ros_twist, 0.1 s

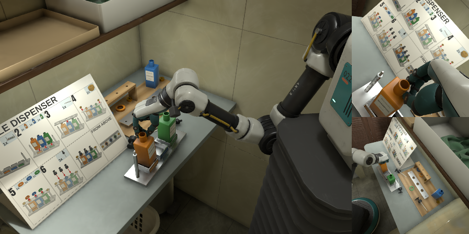R 502 -244 154, 11 -1 -99, 98 -17 11, 0, tips 17 42 122, 25 63 127, 6 48 123, -10 43 56, -22 42 51. Base. Camera 467 482 808, -7 -77 -63, -100 9 0

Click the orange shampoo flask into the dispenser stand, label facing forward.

twist: {linear: {x: 0.018, y: 0.001, z: 0.079}, angular: {x: 0.00, y: -0.11, z: -0.01}}
gripper: {position: 0.000}
thumb: {thumb_x: 0.000, thumb_y: 0.000, thumb_z: 0.000}
index: {index_x: 0.000, index_y: 0.000, index_z: 0.000}
middle: {middle_x: 0.000, middle_y: 0.000, middle_z: 0.000}
ring: {ring_x: 0.000, ring_y: 0.000, ring_z: 0.000}
little: {little_x: 0.000, little_y: 0.000, little_z: 0.000}
cmd_vel: {linear: {x: 0.000, y: 0.000}, angular: {z: 0.00}}
